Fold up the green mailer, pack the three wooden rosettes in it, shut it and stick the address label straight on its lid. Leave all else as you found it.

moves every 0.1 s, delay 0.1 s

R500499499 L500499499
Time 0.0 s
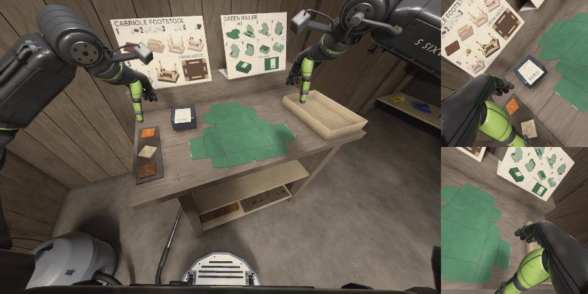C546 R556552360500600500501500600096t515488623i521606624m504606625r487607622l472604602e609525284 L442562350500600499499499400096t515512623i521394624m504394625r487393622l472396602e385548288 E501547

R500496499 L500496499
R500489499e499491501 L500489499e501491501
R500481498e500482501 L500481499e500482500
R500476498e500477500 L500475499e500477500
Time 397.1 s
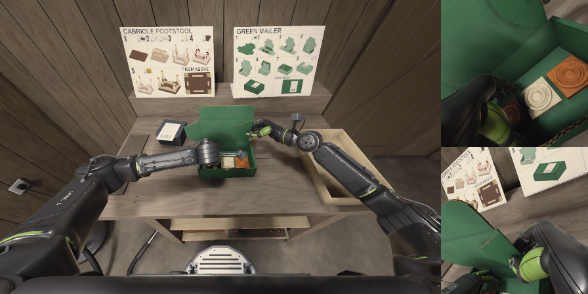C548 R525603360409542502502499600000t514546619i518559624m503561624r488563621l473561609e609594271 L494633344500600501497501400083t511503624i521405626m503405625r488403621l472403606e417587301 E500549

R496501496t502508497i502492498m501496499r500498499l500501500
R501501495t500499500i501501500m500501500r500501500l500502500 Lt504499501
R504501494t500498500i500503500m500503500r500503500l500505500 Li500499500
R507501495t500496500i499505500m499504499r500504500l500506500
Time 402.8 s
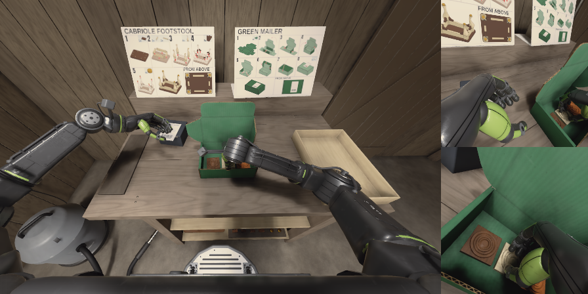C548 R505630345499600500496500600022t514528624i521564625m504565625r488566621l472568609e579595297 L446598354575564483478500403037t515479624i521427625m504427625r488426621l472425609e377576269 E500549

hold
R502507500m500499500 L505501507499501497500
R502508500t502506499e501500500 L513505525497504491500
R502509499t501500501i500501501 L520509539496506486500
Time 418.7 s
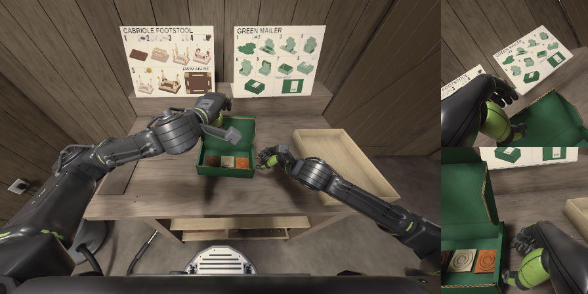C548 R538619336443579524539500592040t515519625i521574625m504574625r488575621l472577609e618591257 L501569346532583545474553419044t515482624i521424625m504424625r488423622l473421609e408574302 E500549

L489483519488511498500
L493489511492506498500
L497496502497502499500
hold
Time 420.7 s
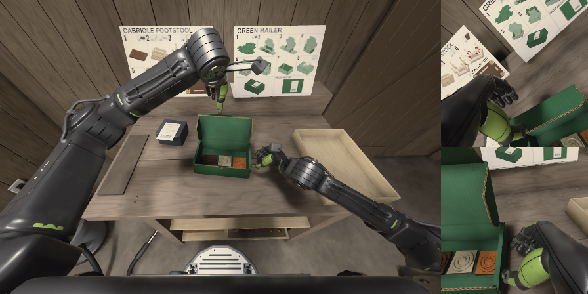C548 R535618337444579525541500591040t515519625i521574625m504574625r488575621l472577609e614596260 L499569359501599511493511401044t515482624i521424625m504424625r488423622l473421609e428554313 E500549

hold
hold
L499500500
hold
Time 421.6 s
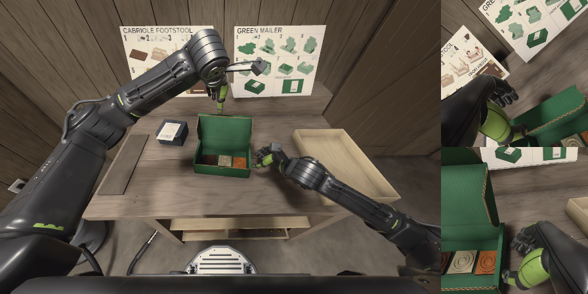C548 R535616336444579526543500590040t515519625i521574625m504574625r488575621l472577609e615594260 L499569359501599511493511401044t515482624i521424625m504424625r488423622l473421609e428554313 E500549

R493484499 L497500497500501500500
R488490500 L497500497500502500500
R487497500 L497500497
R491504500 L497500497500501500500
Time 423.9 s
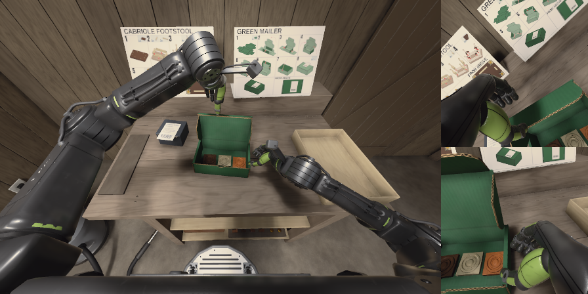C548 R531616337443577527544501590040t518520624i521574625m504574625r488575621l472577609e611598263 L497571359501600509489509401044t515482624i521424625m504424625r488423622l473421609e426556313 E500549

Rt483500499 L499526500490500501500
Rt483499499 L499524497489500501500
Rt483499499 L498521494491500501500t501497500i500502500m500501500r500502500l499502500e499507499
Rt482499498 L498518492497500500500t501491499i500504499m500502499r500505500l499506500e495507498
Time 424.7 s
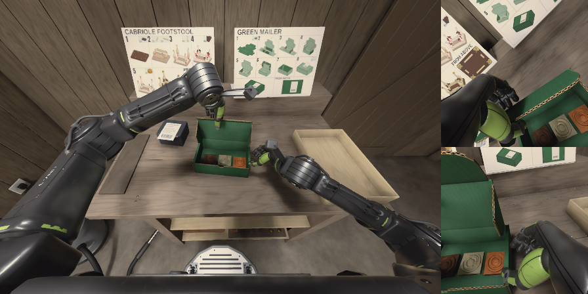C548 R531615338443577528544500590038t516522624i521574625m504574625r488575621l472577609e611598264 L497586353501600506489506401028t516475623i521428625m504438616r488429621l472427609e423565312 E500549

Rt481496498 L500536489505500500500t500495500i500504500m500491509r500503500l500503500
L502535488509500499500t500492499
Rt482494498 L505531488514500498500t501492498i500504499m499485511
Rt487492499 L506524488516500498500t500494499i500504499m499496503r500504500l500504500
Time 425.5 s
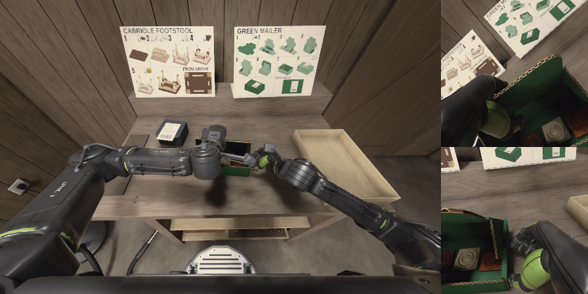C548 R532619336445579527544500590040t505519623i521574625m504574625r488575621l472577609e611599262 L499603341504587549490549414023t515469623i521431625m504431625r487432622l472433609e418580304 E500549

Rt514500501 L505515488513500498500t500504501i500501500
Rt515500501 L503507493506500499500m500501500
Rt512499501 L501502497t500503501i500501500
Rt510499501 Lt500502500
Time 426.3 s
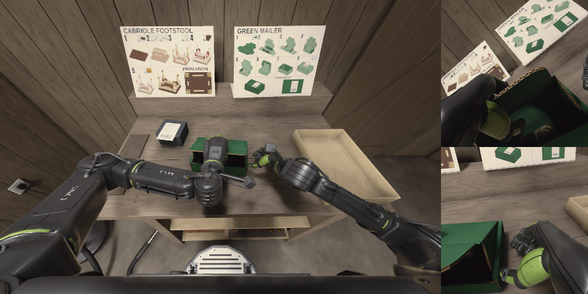C548 R534618336445579527544500590040t522519625i521574625m504574625r488575621l472577609e613597261 L500606339506581559491559420030t515474624i520430626m503430626r487431622l473434609e419584303 E500549

R518491498t496499500 L499501496496500500500t500504500i500495500m500495500r500495500l500495500
R514493498500499500500t493500500e514483494 L499501496496500500500t500502500i500499499m500499499r500498500l500498500
L499501497497500500500t500503500i500499500m500499500r500498500l500497500
L499501497497500500500t500512500i500491499m500491499r501492499l500487500
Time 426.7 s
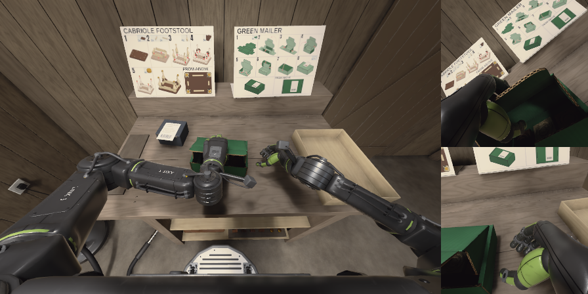C548 R539615336444579527543500590041t516519625i521574625m504574625r488575621l472577609e618591258 L500606338506583555491555417038t515477624i520425625m503425626r487426622l473430609e419584303 E500549

L498501496496500500500t501514500i500490500m501490499r501491499l500488500
L498501497496500500500t501515500i501489500m501489499r501489499l501490500
L498501497497500500500t501510500i501493500m501493500r500491499
L499501497496500501500t500509499i501493499m500494500r500491499l500493500
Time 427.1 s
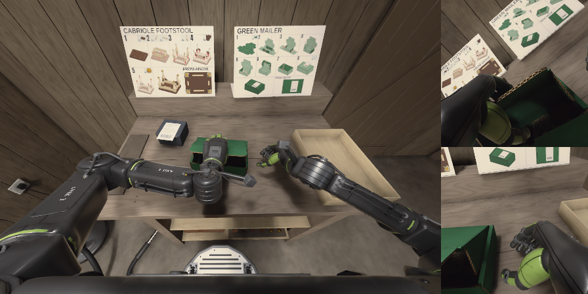C548 R539615336444579527543500590041t516519625i521574625m504574625r488575621l472577609e618591258 L500607336505586551491551415068t515494624i521411625m504411625r488413621l473416609e419585303 E500549

L499500497495500501500t500502500m500496500
L499498497495500500500i500496500m500496500r500498501l499494499
L499497496495500500500r500501501l500497499
L499498496494500500500t500501500i500497500m500497500r500500501l500496499
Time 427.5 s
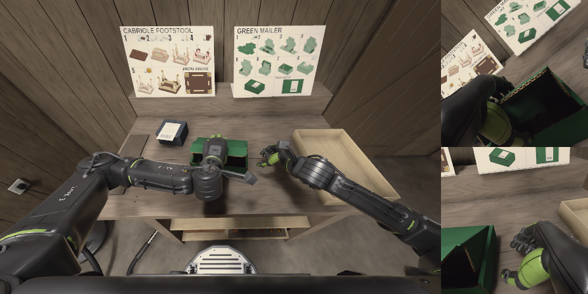C548 R539615336444579527543500590041t516519625i521574625m504574625r488575621l472577609e618591258 L499607335504589544491545411077t515497624i521405625m504405625r488407621l472409608e419584303 E500549

L499498497494500500500
L498499497495500501500t500505500i500497500m500497500r499498500l500496499e501495502
L498499496495500501500
L499498496494500500500t499506500i499497500m500497500r499497500l500497498
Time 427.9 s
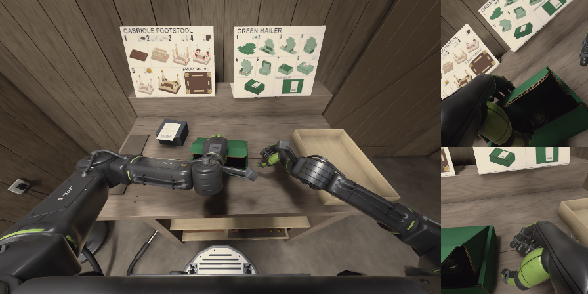C548 R539615336444579527543500590041t516519625i521574625m504574625r488575621l472577609e618591258 L499607333504593537490537408085t515501624i522401625m504401625r487404621l472406607e420583304 E500549

L499498497494499500500t500503500
L498498497495499500500t500504500i499497500m500497500r500495501l500495498
L498498496495500501500t500502500i500500501m500498501
L499497497493500501500l499495498
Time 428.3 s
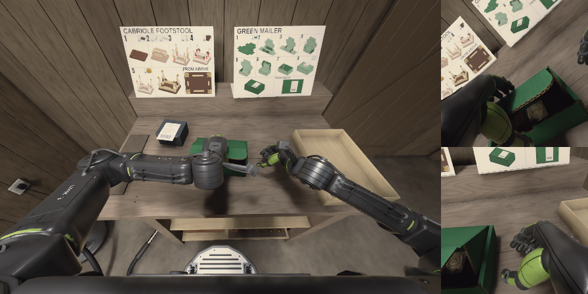C548 R539615336444579527543500590041t516519625i521574625m504574625r488575621l472577609e618591258 L499606332503596529490529405094t515506624i521396624m504396625r487398622l473403606e420582304 E500549

L499495499490500501500i500503501r500501500
L499494499488500501500t500502501i500501501m500500501r500500499l500498499
L499494499488500501500t500502500
L499494499488500501500
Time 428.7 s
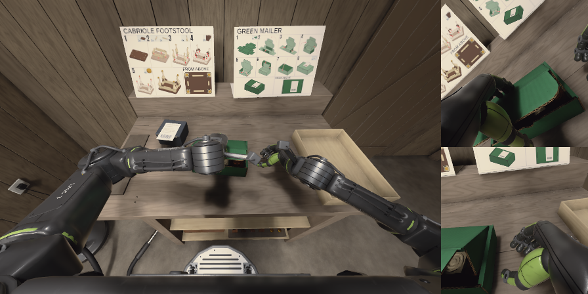C548 R539615336444579527543500590041t516519625i521574625m504574625r488575621l472577609e618591258 L499604331501599514490514401096t514509624i521395624m504394626r487398621l472400604e422581305 E500549

L499494500487500501500t501497501i500505502m499500500r501504500l500502501e503488506
L500494501486500501500t501493502i500507502m500503500e502481508
L500493502485500501500t500494502i500507502e502478508
L499493502484500501500e502478507
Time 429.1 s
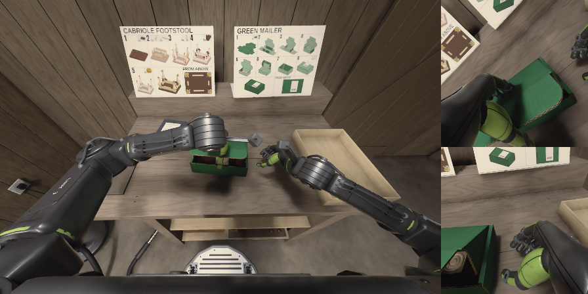C548 R539615336444579527543500590041t516519625i521574625m504574625r488575621l472577609e618591258 L499602331499600493490493401096t515508624i521397625m504395625r488401621l472401605e423573308 E500549

L499493503484500502500t500492502e503477507
L499495503487500501500t500492502i500505501e503483505
Lt500492501i500505501
L499500499498500500500t500491501i500505501m500502500
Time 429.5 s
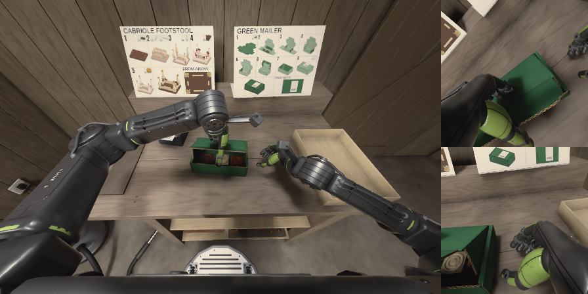C548 R539615336444579526543500590041t516519625i521574625m504574625r488575621l472577609e617591258 L499599332498597477490477403090t515504625i521401626m504396626r488402621l472401605e424566310 E500549

Lt500491502i500504501
Lt500492501i500505500m500503500r500501500l500501501
Lt500491501i500506500r500502500
Li500504500
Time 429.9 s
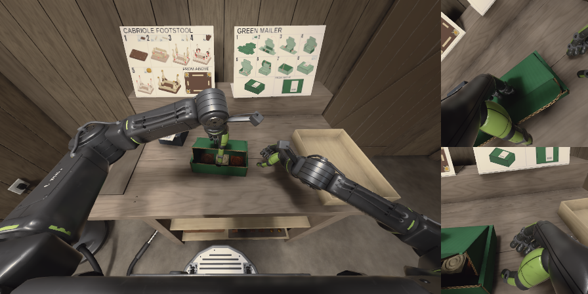C548 R539615336444579527543500590041t516519625i521574625m504574625r488575621l472577609e618591258 L499599332498597477490476403078t515496627i520406627m504399625r488402621l472403606e424566311 E500549

Lt500497500i500502499
Lt500502500i500498499
Lt500505499i501496498m500499500l500499500
L498500499499500500500i501494498
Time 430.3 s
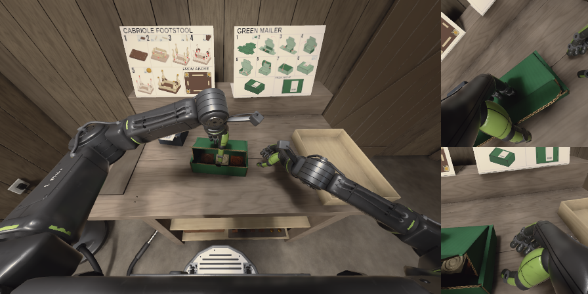C548 R539615336444579527543500590041t516519625i521574625m504574625r488575621l472577609e618591258 L499599332498597476490476403078t515497626i520408628m504399625r488403621l472404607e424566310 E500549

L498499499497500500500t500506499i501492498m500498500r500497501l500497498e501495501
L499497498496499500500t500510498i500489497m500496500r500494501l500494497e501490502
L499497498495499500500t500512498i500488497m500495500r500493500l499492496e501489502
L499497498495500501500t500509498i500489497r500493500l500495498
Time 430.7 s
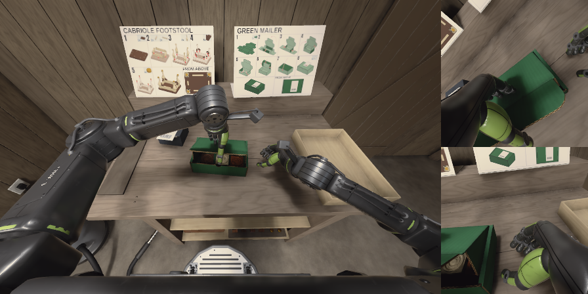C548 R539615336444579527543500590041t516519625i521574625m504574625r488575621l472577609e618591258 L499598331498596471491471405095t515508624i521400626m504395626r488398622l472398603e424563311 E500549

L498496498496500501500i500492497l500498499e500493501
L498496498496500500500i500498499e500491501
hold
Li500499500
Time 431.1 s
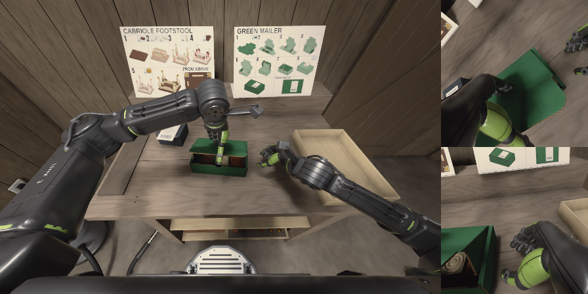C548 R539616336444579527543500590041t516519625i521574625m504574625r488575621l472577609e618591258 L499597331497594466491466406096t515512623i521396625m504392625r488393622l472396602e424560311 E500549

Lm499502500
Li501498499
L499499500498500500500
L499497502493500501500i500499500
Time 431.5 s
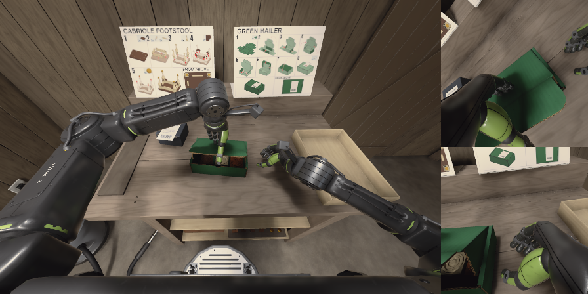C548 R539616336444579527543500590041t516519625i521574625m504574625r488575621l472577609e618591258 L499597331497594465491465407096t515512623i521395624m504393625r488393622l472396602e424560311 E500549

L499495504489500501500m500502500e507489503
L499495504487500501500e507486503
L499495504487500501500m500502501e509488503
L499494504487500501500e511489503
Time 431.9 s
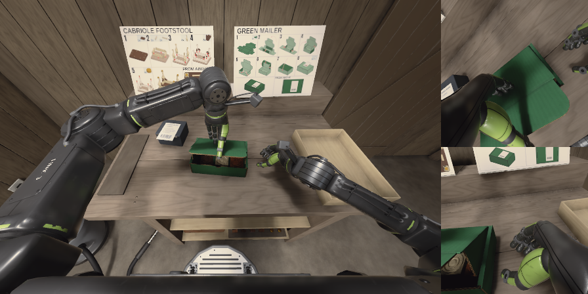C548 R539615336444579527543500590041t516519625i521574625m504574625r488575621l472577609e618591258 L499595333495586449492449415096t515512623i521394624m504394625r488393622l472396602e427555312 E500549

L499495504489500501500t500498501i500502501m500502501r500502500l500501501e508487502
L499497503494500500500m500502500
L499500501498500500500i500501500m500501500r500504500l500502501
L499501500t500489503i500506502m500503500
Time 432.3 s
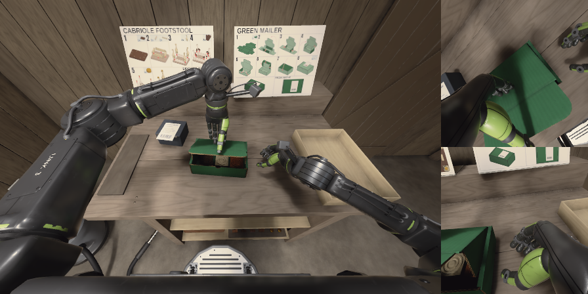C548 R539615336444579527543500590041t516519625i521574625m504574625r488575621l472577609e618591258 L499594334494580440492440421096t515510624i521397625m504396625r488396622l472397603e429552313 E500549

L499501501t500478504i500511503m500507501r500504499l500502501
L499501501499500500500t500468503i500515503m500510501l500502501
L499501500t500478501i500510501m500507500r500503500l500503502
L499501500t502471497i499515501m500508500
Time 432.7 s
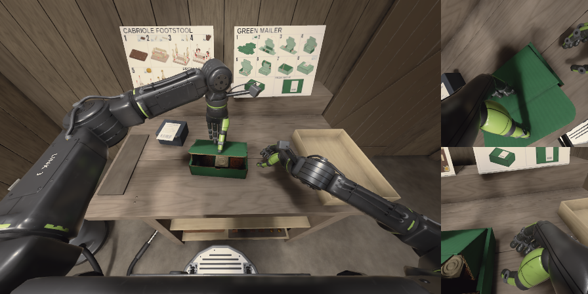C548 R539615336444579527543500590041t516519625i521574625m504574625r488575621l472577609e618591258 L499594335494579439492439421057t515481628i521412628m504405626r488400621l472400605e430552313 E500549

L499500501t501484496i500509499m500506499r500504500l500503502
L500500501t499524498i500495498m500501500r499508500l500504502
L500500501t499526499i501495496m500505500r500512500l501511504e501497500
L499501501t499531499i501486497m500496500r500501500l500502501e500495500
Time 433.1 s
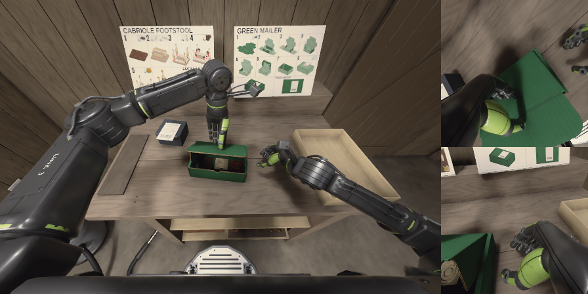C548 R539615336444579527543500590041t516519625i521574625m504574625r488575621l472577609e618591258 L499595336494579439492439421060t515487626i521414626m504410626r487409622l472406607e431552313 E500549

L499500501499500500500t500516498i500492499
Lt500508499m500493499
L499500498502500500500t500501499
L498502495508500499500t500499500m500497500
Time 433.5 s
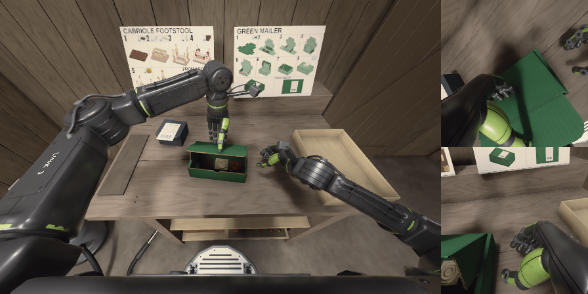C548 R539616336444579526543500590041t516519625i521574625m504574625r488575621l472577609e618591258 L499596336494579440492439421080t515501624i521406625m504406625r488406622l472405607e431551313 E500549

L498503494513500498500
L498503493515500498500m500500501
L498503492516500499500t500498500m500502500
L498503492516500499500
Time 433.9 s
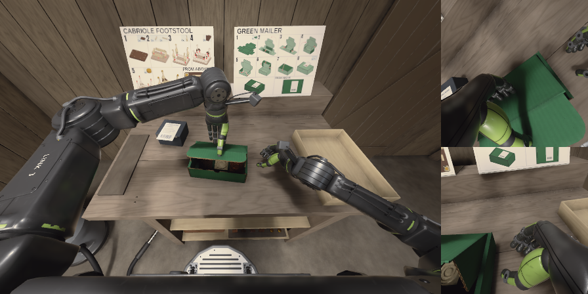C548 R539615336444579527543500590041t516519625i521574625m504574625r488575621l472577609e618591258 L499598334495591458491458410081t515502624i521406625m504405625r488406622l472405607e424552312 E500549

L499503493515500498500t500498501
L499504494515500498500t500498501
L498506494515500499500
L498506494515499498500t500497500
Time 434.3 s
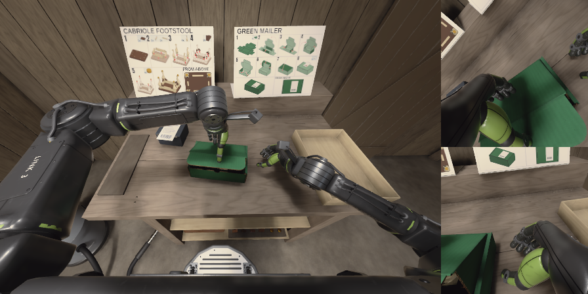C548 R539616336444579527543500590041t516519625i521574625m504574625r488575621l472577609e618591258 L499600333498598480490480402080t515501625i521406625m504406625r488406622l472405607e420552311 E500549

L499505494515500498500
L499505495516500499500e496502499
Re500501500 L499506497516500499500e499502500
L499507499515500498500e499503500
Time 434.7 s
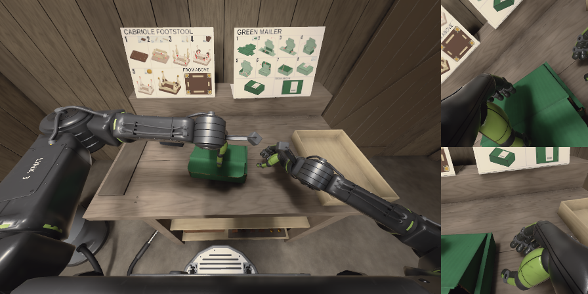C548 R539616336444579527543500590041t516519625i521574625m504574625r488575621l472577609e618591258 L499603332500600504490504401079t515500624i521406625m504406625r488406622l472405607e419554311 E500549

Re500503501 L499507500513500499500e500507500
L499500501508500499500
L499500500
R499501499
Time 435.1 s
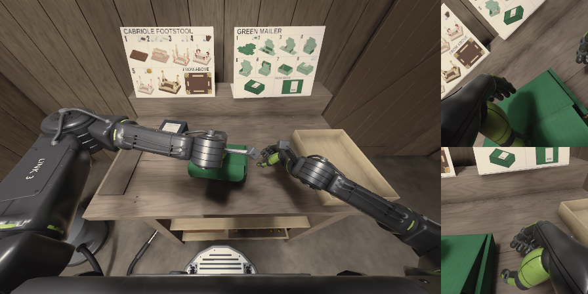C548 R539616336444579527543500590041t516519625i521574625m504574625r488575621l472577609e618591258 L499604333502599516490516402079t515500624i521406625m504406625r488406622l472405607e419555311 E500549

Lt501499500
hold
Rt499495501i501506502m500503501r500498499
Rt499485501i501514502m500512501r500484492l502490498
Rt500476500i502524500m501523501r502468473l505474488
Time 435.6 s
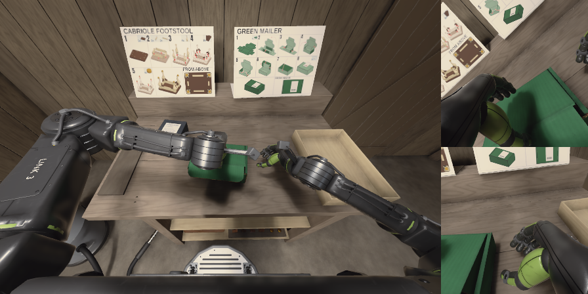C548 R539616336444579527543500590052t515513626i522581627m504579626r488570619l473575609e618591258 L499604333502599515490516402079t515500624i521406625m504406625r488406622l472405607e419555310 E500549

Rt500475498i502523498m502526500r502470455l507463468
Rt500483497m502520498r502484456l504474458 Lt500499501
Ri501507498m501510498r501496477l501491468
Rl500500483
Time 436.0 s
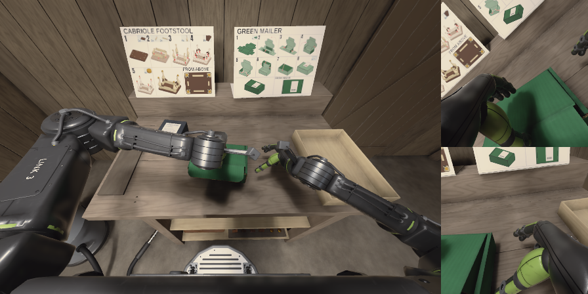C548 R539616336444579527543500590096t515488623i524604625m506606625r490540569l478538566e618591258 L499604333502599515490516402079t515500625i521406625m504406625r488406622l472405607e419555310 E500549

Rr500500498
R503496497t500508501i500489501m500491500r500501497l501500497 L499497499t500498500i500505500m500505500r500505500l501503501
R514485489t500512501i500485501m500487500r500501497 L499490499t500498499
R521479483501498500500t500514501i500487500m500487500 L499483500t500491499i500510500m500511500r500510500l500509502
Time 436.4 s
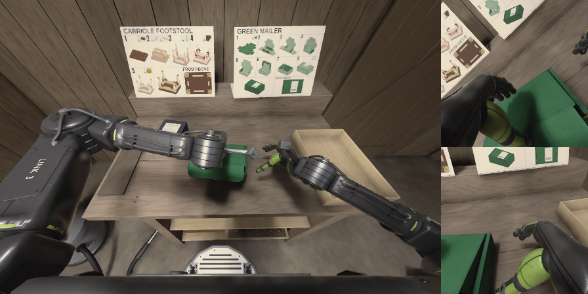C548 R542613334444579527543500590087t515495624i524595626m506598625r490540567l479539560e621587255 L499603333502599515490515402074t515499625i521410625m504410625r488409622l473408608e419554310 E500549

R513485486505493498500t500513500i500489500m500487500 L499480501500500500500t500490499i500505500m500505500r500505500
R502494491508488497500t500513500i500488500m500488500 L498478504498500500500t500495500i500505500m500505500r500505500
R496498494509485497500t500513500i500488500m500488500 L495476510494501501500i500501500m500501500l500501500
R495500495509484497500t500512500i500488500m500488500 L493474515492502501500t500491500i500506500m500504500r500507500l500505500
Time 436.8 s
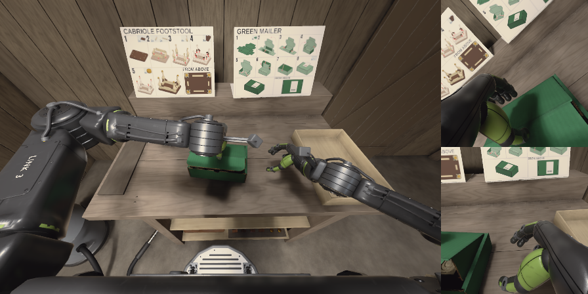C548 R545609330443578525528490595055t515511624i524580625m506583625r490540566l479539560e627576249 L498593336501599511490511401060t515491624i521417625m504416625r488416622l472415609e417549310 E500549

R496500495509485497500t500510500i500489500m500488500 L492473516491501501500t501475497i500513499m500507499e493482497
R496500495509485497500t500509500i500495500m500494500 L492471513494501500500t503460490i500522497m500512498r500506500l500505500e496482497
R496500494509484496500t500502500i500497500m500495500 L492465509504501499500t504460485i500524494m500516497r500504500l500504500e493481495
R496499494510485496500t500503500 L491462504513500499500t499511503i500498501m500500501l500501500e489482494
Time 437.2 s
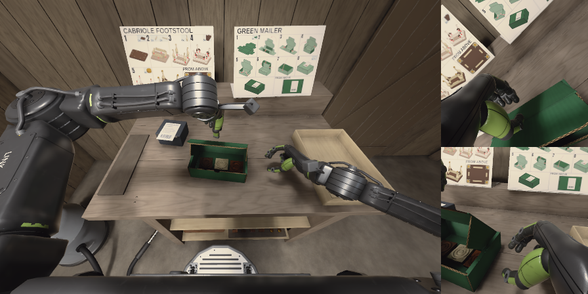C548 R543610328441578522504476597034t515522624i524571625m506572625r490540566l479539560e629570245 L495580341501600506488506401004t518453616i521439622m504429623r488423622l472421610e415541308 E500549

R496499494510485497500t501503499i500497499l500500499 L491466497516500498500i500490503m500499502r500505500l500505500
R496499494509484497500t500501500i500499500 L492472492517500498500m500498502
R496500495509485497500t500505499i500497499m500497499r500500499 L492478487517500498500
R496500495509486497500t500499500i500501500m500499500r499500500 L494482486515500498500m500501500
